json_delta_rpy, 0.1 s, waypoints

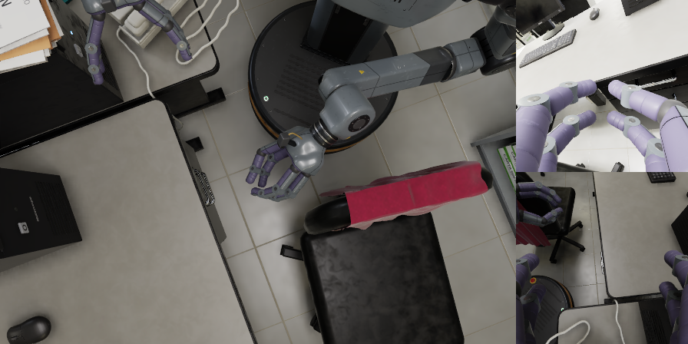R 398 -350 573, 54 42 -73, 64 -77 3, 151, tips 22 -87 176, 22 87 176, -22 87 176, -22 -87 176. L 523 -40 407, 79 -40 -46, -60 -65 -46, 14, tips 22 16 176, 22 -17 176, -22 -17 176, -22 17 176. Camera 557 -27 1350, -6 -3 -100, -41 91 -1

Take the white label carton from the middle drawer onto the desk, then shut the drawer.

{"right": {"position": {"x": 0.0, "y": 0.2, "z": 0.1}}, "left": {"position": {"x": -27.4, "y": 43.5, "z": -47.7}, "rotation": {"roll": 11.8, "pitch": 3.6, "yaw": 3.2}, "thumb": {"thumb_x": 0.0, "thumb_y": -0.4, "thumb_z": -0.6}, "index": {"index_x": 0.0, "index_y": -0.4, "index_z": 0.1}, "middle": {"middle_x": 0.0, "middle_y": 0.3, "middle_z": 0.1}, "ring": {"ring_x": 0.0, "ring_y": -0.3, "ring_z": 0.1}}}
